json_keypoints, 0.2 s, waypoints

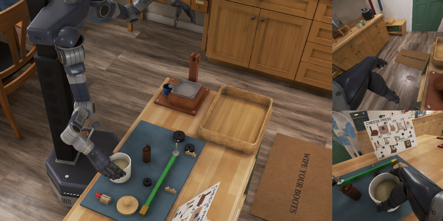R 356 -531 88, 59 39 -71, 55 -84 0, 96, tips 13 -8 124, 21 108 123, 3 102 126, -13 99 122, -27 98 106. L 524 347 292, 17 -27 -95, -82 -57 1, 96, tips 15 12 123, 21 -106 124, 4 -106 125, -13 -107 122, -28 -104 102. Base. Camera 695 -1633 1450, -9 73 -68, 99 15 3
{"right": {"points": [285.5, -577.7, 173.3, 324.7, -482.5, 88.7, 388.0, -579.7, 88.1], "thumb": [13.4, -8.2, 123.8], "index": [20.8, 108.5, 123.1], "middle": [3.5, 102.4, 125.7], "ring": [-12.9, 98.8, 121.7], "little": [-27.5, 98.0, 105.6]}, "left": {"points": [503.0, 379.8, 405.4, 476.2, 314.3, 292.4, 571.8, 380.1, 291.2], "thumb": [15.0, 12.0, 123.1], "index": [21.1, -105.6, 124.2], "middle": [4.0, -106.2, 125.3], "ring": [-12.6, -106.9, 121.5], "little": [-28.1, -104.4, 102.2]}, "base": [0.0, 0.0, 0.000]}

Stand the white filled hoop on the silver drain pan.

{"right": {"points": [284.8, -578.8, 203.3, 328.2, -489.9, 118.6, 383.4, -574.6, 118.4], "thumb": [17.6, 24.8, 127.8], "index": [19.9, 82.6, 129.0], "middle": [4.2, 92.3, 125.8], "ring": [-12.4, 95.8, 122.3], "little": [-27.4, 98.1, 106.1]}, "left": {"points": [502.7, 380.0, 405.5, 475.9, 314.5, 292.6, 571.5, 380.3, 291.4]}}
